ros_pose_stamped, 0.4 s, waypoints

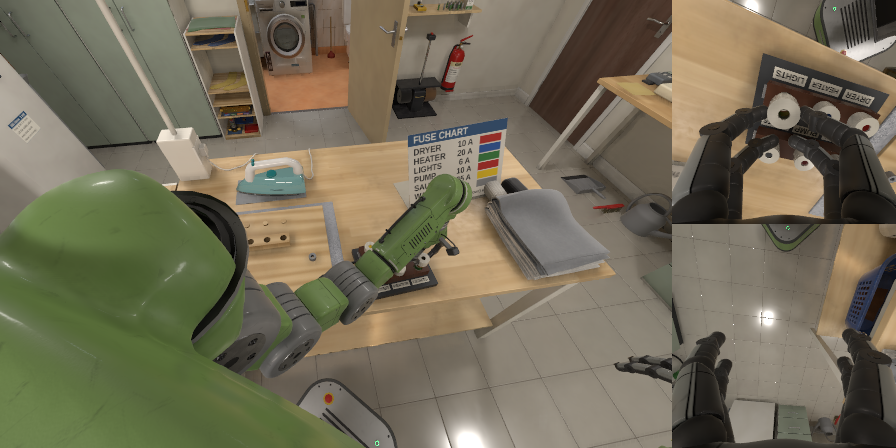R 468 -414 205, 0 1 -100, 58 81 1, 126, tips 18 -74 147, 18 74 147, -18 74 147, -18 -74 147. L 565 91 99, 0 0 -100, -91 42 0, 31, tips 19 23 147, 18 -24 147, -18 -13 144, -18 13 144. Base. Head 37 53. Camera 94 43 776, 48 37 -80, 60 -80 0
right_pose: {position: {x: 0.4683, y: -0.4137, z: 0.2048}, orientation: {x: 0.307, y: 0.952, z: 0.004, w: 0.000}}
right_gripper: {position: 0.1261}
right_thumb: {thumb_x: 0.0184, thumb_y: -0.0739, thumb_z: 0.1467}
right_index: {index_x: 0.0184, index_y: 0.0737, index_z: 0.1467}
right_middle: {middle_x: -0.0184, middle_y: 0.0737, middle_z: 0.1467}
right_ring: {ring_x: -0.0184, ring_y: -0.0737, ring_z: 0.1467}
left_pose: {position: {x: 0.5649, y: 0.0912, z: 0.0990}, orientation: {x: 0.538, y: -0.843, z: -0.002, w: 0.001}}
left_gripper: {position: 0.0306}
left_thumb: {thumb_x: 0.0189, thumb_y: 0.0227, thumb_z: 0.1470}
left_index: {index_x: 0.0184, index_y: -0.0239, index_z: 0.1470}
left_middle: {middle_x: -0.0184, middle_y: -0.0132, middle_z: 0.1441}
left_ring: {ring_x: -0.0184, ring_y: 0.0133, ring_z: 0.1441}
base: {forward: 0.0000, left: 0.0000, turn_left: 0.000}
head: {pan: 0.648, tilt: 0.920}

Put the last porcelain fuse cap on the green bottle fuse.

right_pose: {position: {x: 0.4682, y: -0.4135, z: 0.2048}, orientation: {x: 0.307, y: 0.952, z: 0.004, w: 0.000}}
right_ring: {ring_x: -0.0184, ring_y: -0.0736, ring_z: 0.1467}
left_pose: {position: {x: 0.5654, y: 0.0932, z: 0.0911}, orientation: {x: 0.538, y: -0.843, z: 0.001, w: 0.001}}
left_gripper: {position: 0.0161}
left_thumb: {thumb_x: 0.0189, thumb_y: 0.0192, thumb_z: 0.1459}
left_index: {index_x: 0.0184, index_y: -0.0189, index_z: 0.1461}
left_middle: {middle_x: -0.0184, middle_y: -0.0195, middle_z: 0.1460}
left_ring: {ring_x: -0.0184, ring_y: 0.0196, ring_z: 0.1459}
base: {forward: -0.0001, left: 0.0000, turn_left: 0.000}
head: {pan: 0.647, tilt: 0.920}
